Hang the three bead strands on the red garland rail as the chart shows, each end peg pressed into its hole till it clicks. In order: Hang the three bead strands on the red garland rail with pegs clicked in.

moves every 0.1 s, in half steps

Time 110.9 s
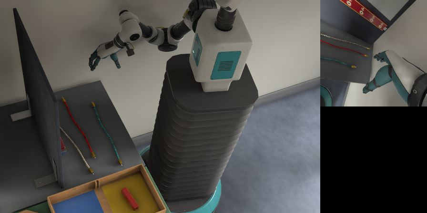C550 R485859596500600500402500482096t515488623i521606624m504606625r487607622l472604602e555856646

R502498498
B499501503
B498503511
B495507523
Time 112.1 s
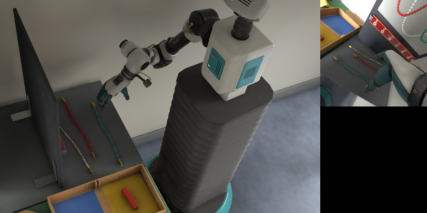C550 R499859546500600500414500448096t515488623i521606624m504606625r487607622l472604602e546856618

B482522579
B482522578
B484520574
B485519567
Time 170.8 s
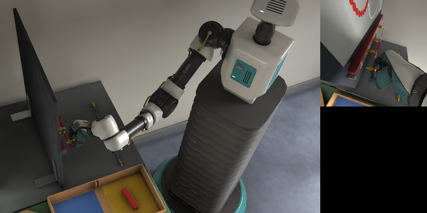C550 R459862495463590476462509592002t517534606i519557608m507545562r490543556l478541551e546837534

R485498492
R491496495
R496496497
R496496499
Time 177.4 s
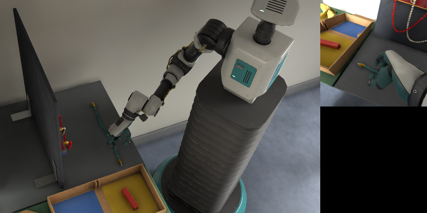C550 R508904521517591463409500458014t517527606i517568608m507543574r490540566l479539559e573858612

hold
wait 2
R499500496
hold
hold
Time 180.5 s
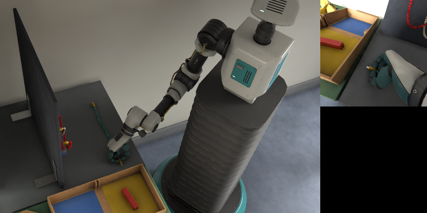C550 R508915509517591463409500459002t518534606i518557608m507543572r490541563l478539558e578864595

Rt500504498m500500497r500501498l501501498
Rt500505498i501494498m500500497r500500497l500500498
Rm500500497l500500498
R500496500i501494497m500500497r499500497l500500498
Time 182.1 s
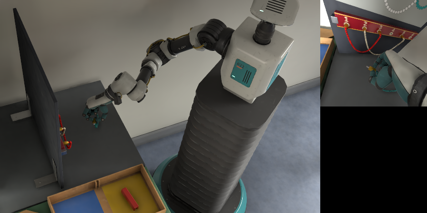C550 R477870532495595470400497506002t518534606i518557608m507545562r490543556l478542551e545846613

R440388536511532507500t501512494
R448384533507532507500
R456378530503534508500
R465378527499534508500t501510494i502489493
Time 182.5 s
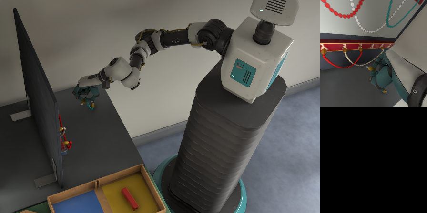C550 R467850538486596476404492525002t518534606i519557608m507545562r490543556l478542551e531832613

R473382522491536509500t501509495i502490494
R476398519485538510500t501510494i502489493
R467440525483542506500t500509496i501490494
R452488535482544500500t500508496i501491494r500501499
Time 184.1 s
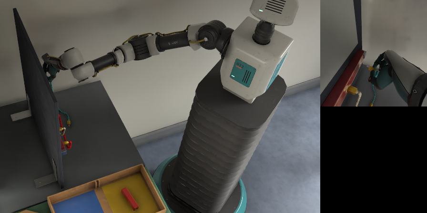C550 R423861575466591475457509590002t518534606i518557608m507545562r490543555l478542551e523828601

Rt500506497i502493495
Rt500504498i502494496
R502496500i501494496
hold
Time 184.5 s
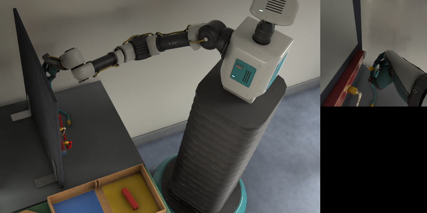C550 R423861575465590475457508590002t518534606i519557608m507545562r490543555l478542551e523828601

hold
hold
hold
hold
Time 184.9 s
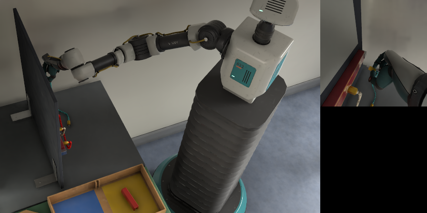C550 R423861575465590475457508590002t518534606i518557608m507545562r490543555l478542551e523829601

R493502495
R485508490500500498500
R482506486
R486500488
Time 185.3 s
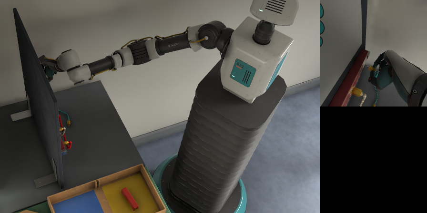C550 R420863573466591475457509590002t518534606i518557608m507545562r490543555l478542551e522830595

R491496493
R494496497
R496496499
R498496498
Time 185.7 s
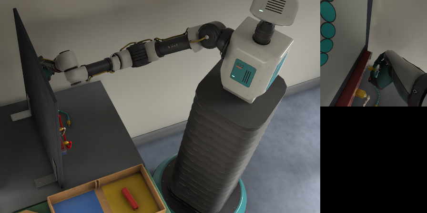C550 R418863572466591475457509590002t518534606i518557608m507545562r490543555l478542551e521829591

R500492498
R500486498
R500482500t500506497i502492495
R500482500t500507497i502491495
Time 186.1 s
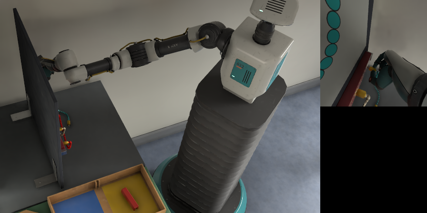C550 R418862572466591475457509590002t517534606i519557608m507545562r490543555l478542551e521829590

Rt501508496i502490494
R502488500t502510495i502489493
Rt502511494i502488492
Ri503487492
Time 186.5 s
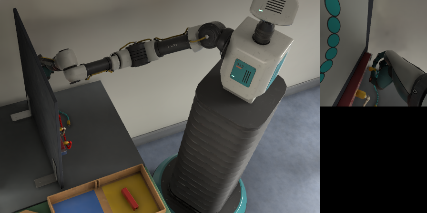C550 R418861573466591475458509590003t516534607i523557609m507545562r490543555l478542551e521829590

hold
Rt503512493
hold
hold
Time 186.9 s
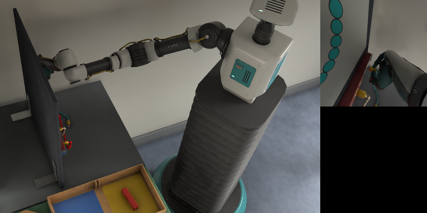C550 R418861572466591475458509590002t515534607i518557608m507545562r490543555l478542551e521829590

hold
hold
hold
hold
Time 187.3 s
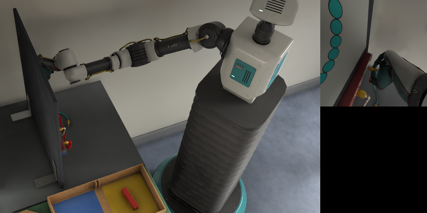C550 R418861572466591475458509590002t515534607i518557608m507545562r490543555l478542551e521829590

hold
R500494498
R499494496t505518489i504483488m500500501r500500501
R497496494t506520487i505481486
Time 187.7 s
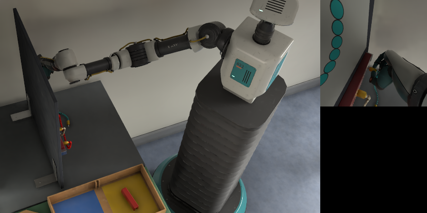C550 R417861572466591475458509590002t515534607i518557608m507545563r490543556l478542551e521829589

R495496495t506522486i505479485
R495496495r499500500
R495494493m500500499
R493494493
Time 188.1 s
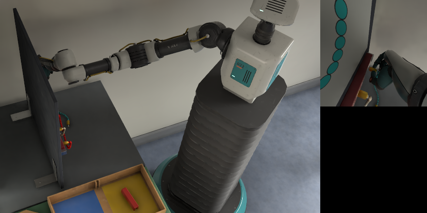C550 R417861572466591475458509590002t515534607i518557608m507545563r489543556l478542551e520828587

R493494493
R493494493
R493496493
hold
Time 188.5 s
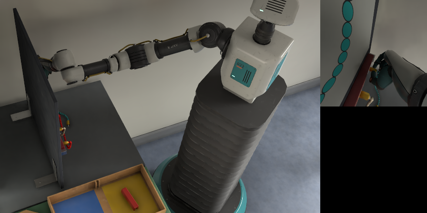C550 R416861571466591475458509590002t515534607i518557608m507545562r489543556l478542551e520828586

hold
hold
R504494497t506520487i504481487
R508494499t503510495i502491495
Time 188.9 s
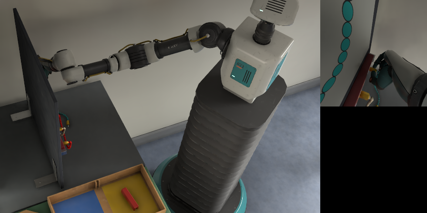C550 R416861571466591475457509590002t516534607i519557609m507545562r489543556l478542551e520828586

R512490500t500499500i500501500
R515486504t499497500i499502500
R522476511t499495500i499504499
R528470514t500491500i499511499m500499504r500499502l500499501
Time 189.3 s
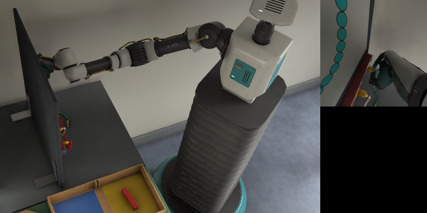C550 R418858572466590475457509590008t515530607i518561608m507545563r489543556l478542551e520828590

R522476511t501495500i499509499m500498507r500498506l501498505
Rt502498500m500499509r500499504l500499503
Rl501499505
R502498500m499501504r501498504l501499504
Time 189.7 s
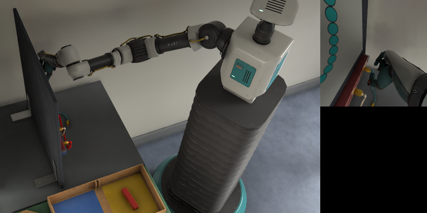C550 R420857573466591475457509590014t517526607i517568608m507543572r490542561l478540557e521827595

Ri500499500
Rm500500502
Rr500500502l500500501
R506494503m500500501
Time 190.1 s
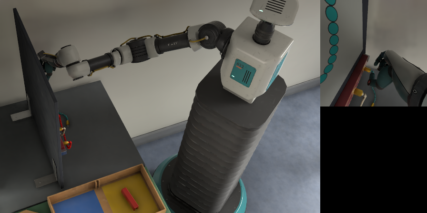C550 R420857573466591475457509590014t517526607i517567608m506543574r490539565l479539559e521827595

hold
hold
hold
R518510502502486500500
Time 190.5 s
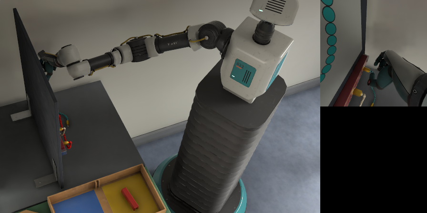C550 R420857573466591475457509590014t517527607i517567608m506543574r490540566l479539559e521827596

R536528501506472499500
R555554501510458499500
R560572494510452499500
R561586490508446497500
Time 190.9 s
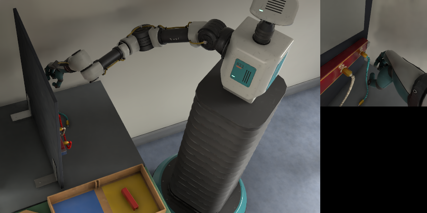C550 R431869573474593472433504574014t517527607i517567608m506543574r490540566l479539559e526825613

R556592484503442496500
R546588484501438496500
R539580487498436498500
R533570490496438501500
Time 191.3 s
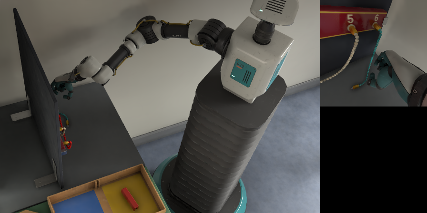C550 R440887570490593465409505541014t517527607i517567608m506543574r490540566l479539559e531823624

R533566492496438501500
R535562493494440503500
R538558495495440505500
R536548495495448507500
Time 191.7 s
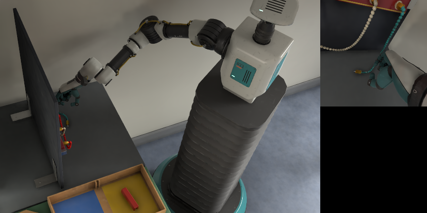C550 R446898568502592461400505506014t517527607i517567608m506543574r490540566l479539559e535825627

R532538496495458509500
R524524497497474506500
hold
hold
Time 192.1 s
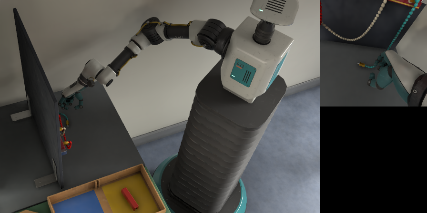C550 R451904568506591460401500485014t517527607i517567608m506543574r490540566l479539559e537827627

R504496497500500500500
hold
R501498490
R492506471
R488518455
R487530449
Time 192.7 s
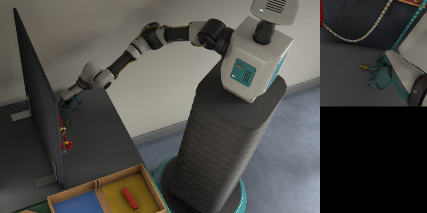C550 R449906563506591460401500485014t517527607i517567608m506543574r490540566l479539559e537833622

R490534455500500502500
R494532469
R500524482
R501516492
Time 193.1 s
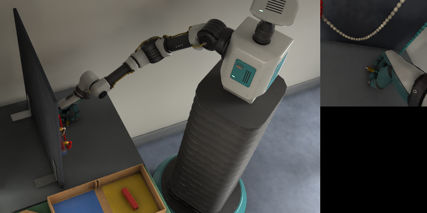C550 R447912557506591460401500485014t517527607i517567608m506543574r490540566l479539559e538841611

R503510496
R502504498
hold
hold
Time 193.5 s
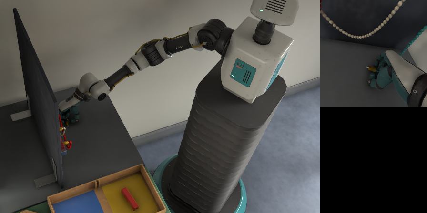C550 R447915556506591460401500485014t517527607i517567608m506543574r490540566l479539559e539842609

hold
Rt501505500i501495500
hold
Ri500495500
Ri500495500
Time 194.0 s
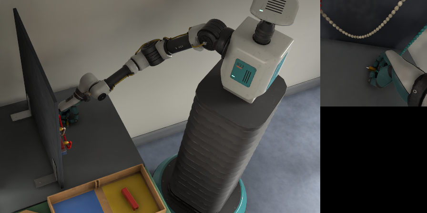C550 R447915556506591460401500485007t518531607i518562608m506543574r490540566l479539559e539842609

Ri500495500
Rt500502500i501495500
Rt500503500i501495500
Ri500499500
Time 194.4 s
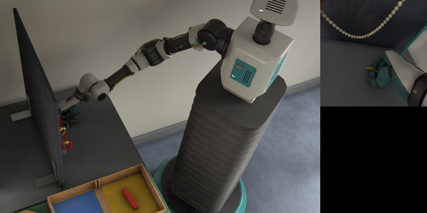C550 R447914556506591460401500485003t518533607i519558609m506543574r490540566l479539559e539842609

Rt500503497i501496497m500500499r500501499
Rm500500498r500501498l500500498
Rt500504498i501495498m500500497
Rm500500497r500500497l500500498
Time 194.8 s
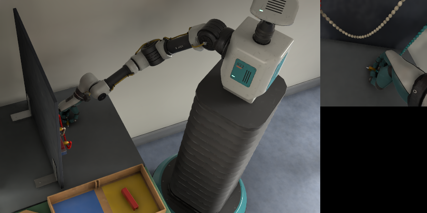C550 R447915556506591460401500485002t518533606i519557608m506544572r490541564l478539558e539842609

Rt500505498i500494498m500500497l501500498
Rm500500497r500500497l501501498
Ri501494497m500500497r500500497l501501498
Rm500500497l500500498
